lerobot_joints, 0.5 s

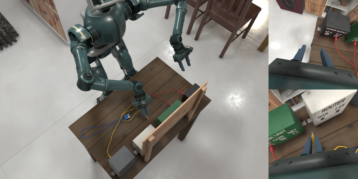R joints 97 32 -117 94 -125 62 93, 596 -182 874, 57 -15 -81, -26 -97 0, 10. L joints 102 54 -114 112 -124 58 71, 546 243 923, 60 0 -80, 0 -100 0, 50. Torso joints 362. Base. Camera 984 -654 2246, -36 34 -87, 69 73 0
{"right_j1.pos": 96.8, "right_j2.pos": 32.0, "right_j3.pos": -117.0, "right_j4.pos": 94.0, "right_j5.pos": -125.5, "right_j6.pos": 62.3, "right_j7.pos": 92.8, "right_grip.pos": 9, "left_j1.pos": 102.1, "left_j2.pos": 54.2, "left_j3.pos": -113.9, "left_j4.pos": 111.7, "left_j5.pos": -124.4, "left_j6.pos": 57.6, "left_j7.pos": 70.9, "left_grip.pos": 46, "t1.pos": 362.1, "forward.pos": 0.0, "left.pos": 0.0, "turn_left.pos": 0.0}

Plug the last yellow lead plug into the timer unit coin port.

{"right_j1.pos": 95.1, "right_j2.pos": 20.6, "right_j3.pos": -115.2, "right_j4.pos": 90.4, "right_j5.pos": -125.1, "right_j6.pos": 59.0, "right_j7.pos": 88.3, "right_grip.pos": 0, "left_j1.pos": 102.2, "left_j2.pos": 54.2, "left_j3.pos": -113.9, "left_j4.pos": 111.7, "left_j5.pos": -124.3, "left_j6.pos": 57.6, "left_j7.pos": 70.9, "left_grip.pos": 46, "t1.pos": 361.7, "forward.pos": 0.0, "left.pos": 0.0, "turn_left.pos": 0.0}
